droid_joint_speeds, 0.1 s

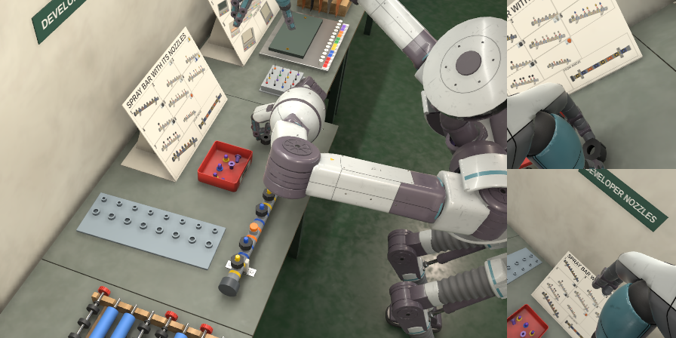R joints 147 47 -62 105 83 -108 54, 682 -194 501, 0 0 -100, 100 0 0, 119, tips 21 -14 152, 30 130 154, 6 130 155. L joints 137 4 -106 106 58 -79 106, 656 -239 38, 1 -1 -100, -100 7 -1, 14, tips 21 -34 153, 23 -82 155, 9 -54 80. Torso joints 268. Base. Camera 605 1161 1398, 4 -68 -73, -99 -10 4

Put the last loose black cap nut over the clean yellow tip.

[0.00, 0.00, 0.00, -0.01, 0.00, 0.00, 0.00, 0.00, 0.000, 0.000, 0.000, 0.000, 0.000, 0.000, 0.000, 0.000, 0.000, 0.21, -0.08, 0.25, -0.10, 0.41, -0.50, 0.34, 1.00, 0.000, 0.000, 0.000, 0.000, 0.000, 0.000, 0.000, 0.000, 0.000, -0.003, 0.000, 0.000, 0.00]
